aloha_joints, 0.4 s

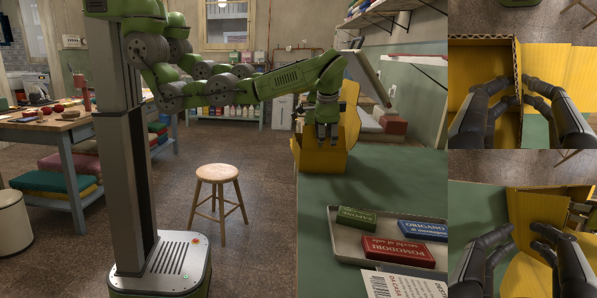R joints 12 30 58 22 72 -132 -43, 660 -223 947, 15 37 -92, 3 92 38, 24, tips 18 -20 147, 18 20 146, -18 21 146, -18 -21 146. L joints -17 58 17 17 39 -114 -39, 669 12 846, -3 -2 -100, 6 100 -2, 0, tips 19 3 145, 18 -10 139, -18 -7 139, -18 7 139. Torso joints 635. Base. Camera 405 -1128 1218, -8 94 -33, 100 8 0
[-0.296, 1.005, 0.305, 0.299, 0.681, -1.994, -0.678, 0.00, 0.019, 0.003, 0.145, 0.018, -0.010, 0.139, -0.018, -0.007, 0.139, -0.018, 0.007, 0.139, 0.216, 0.530, 1.016, 0.375, 1.264, -2.303, -0.757, 0.19, 0.018, -0.020, 0.147, 0.018, 0.020, 0.146, -0.018, 0.021, 0.146, -0.018, -0.021, 0.146, 0.635, 0.000, 0.000, 0.000]

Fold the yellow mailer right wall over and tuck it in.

[-0.295, 1.019, 0.284, 0.293, 0.681, -1.986, -0.684, 0.00, 0.019, -0.013, 0.135, 0.018, 0.005, 0.132, -0.018, 0.005, 0.132, -0.018, -0.005, 0.133, 0.148, 0.540, 0.976, 0.393, 1.141, -2.293, -0.744, 0.21, 0.018, -0.020, 0.147, 0.018, 0.022, 0.147, -0.018, 0.021, 0.147, -0.018, -0.021, 0.147, 0.635, 0.000, 0.000, 0.001]
